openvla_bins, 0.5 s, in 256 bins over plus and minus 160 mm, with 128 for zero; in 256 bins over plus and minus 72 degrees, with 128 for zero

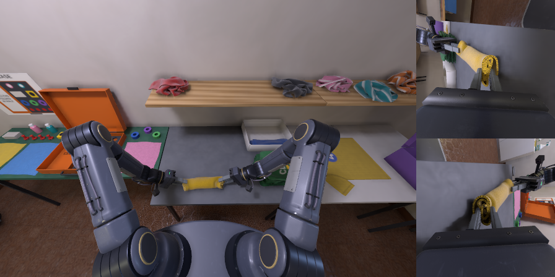R 77 239 774, -84 39 38, -54 -63 -56, 20. L -133 245 769, 84 33 43, -53 66 53, 17. Base. Head 0 48. Camera 774, 0 -67 -74

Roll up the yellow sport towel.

127 122 132 101 143 140 44 128 122 132 100 115 115 35 128 128 128 128 128
